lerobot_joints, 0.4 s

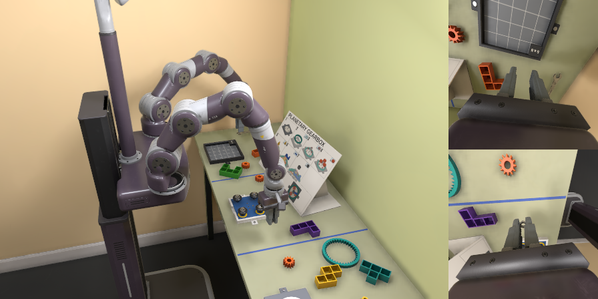R joints 14 32 24 104 0 20 -112, 409 -277 121, 0 0 -100, -99 -12 0, 12. L joints 30 48 23 67 0 42 -26, 483 429 115, -1 0 -100, -6 100 0, 30. Torso joints 771. Base. Camera 31 -1225 1040, 18 83 -52, 97 -23 -2
{"right_j1.pos": 14.4, "right_j2.pos": 32.0, "right_j3.pos": 24.3, "right_j4.pos": 104.1, "right_j5.pos": 0.5, "right_j6.pos": 19.6, "right_j7.pos": -112.0, "right_grip.pos": 13, "left_j1.pos": 29.6, "left_j2.pos": 48.3, "left_j3.pos": 23.2, "left_j4.pos": 66.7, "left_j5.pos": -0.3, "left_j6.pos": 42.3, "left_j7.pos": -25.7, "left_grip.pos": 32, "t1.pos": 771.4, "forward.pos": 0.0, "left.pos": 0.0, "turn_left.pos": 0.0}

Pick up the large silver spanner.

{"right_j1.pos": 14.8, "right_j2.pos": 31.9, "right_j3.pos": 24.4, "right_j4.pos": 104.3, "right_j5.pos": 0.8, "right_j6.pos": 19.4, "right_j7.pos": -112.7, "right_grip.pos": 0, "left_j1.pos": 29.4, "left_j2.pos": 47.6, "left_j3.pos": 23.5, "left_j4.pos": 67.3, "left_j5.pos": -0.4, "left_j6.pos": 41.9, "left_j7.pos": -25.5, "left_grip.pos": 32, "t1.pos": 771.4, "forward.pos": 40.1, "left.pos": 92.8, "turn_left.pos": 0.0}
